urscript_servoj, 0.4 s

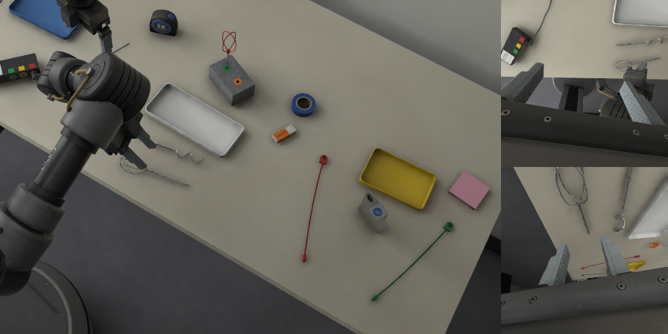R joints 118 -3 -127 111 -81 9 80, 495 -184 944, 23 -53 -82, 92 40 0, 46. L joints 145 -9 -141 82 -33 61 -172, 537 22 1149, 0 0 -100, 0 -100 0, 110. Torso joints 686. Camera -27 -823 2407, 40 27 -88, 67 -74 8
servoj([2.0511, -0.0521, -2.2207, 1.9446, -1.4073, 0.1538, 1.3910]) # right
rq_move(149) # right
servoj([2.5293, -0.1571, -2.4572, 1.4244, -0.5805, 1.0681, -3.0086]) # left
rq_move(0) # left
set_torso([0.686])

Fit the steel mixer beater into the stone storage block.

servoj([2.0011, -0.0887, -2.3936, 1.9200, -1.2503, 0.0706, 1.4011]) # right
rq_move(204) # right
servoj([2.5284, -0.1589, -2.4574, 1.4222, -0.5806, 1.0693, -3.0086]) # left
